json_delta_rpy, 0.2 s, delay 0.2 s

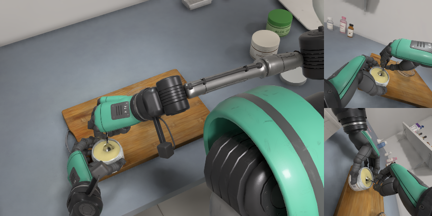R 442 301 839, 44 8 -89, 26 94 22, 2, tips 15 38 124, 21 54 125, 4 55 126, -13 50 121, -28 52 110. L 412 318 813, 43 -75 -50, -89 -43 -12, 65, tips 15 -6 125, 21 -85 125, 4 -86 126, -12 -83 122, -27 -82 109. Camera -143 425 1570, 61 -27 -75, -45 -89 -3

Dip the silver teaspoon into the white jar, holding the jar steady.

{"right": {"position": {"x": 2.5, "y": -1.4, "z": 6.8}, "rotation": {"roll": 2.1, "pitch": 4.5, "yaw": 0.1}, "grip": 0.00, "thumb": {"thumb_x": -0.4, "thumb_y": 1.7, "thumb_z": -0.9}}, "left": {"grip": 0.53}}
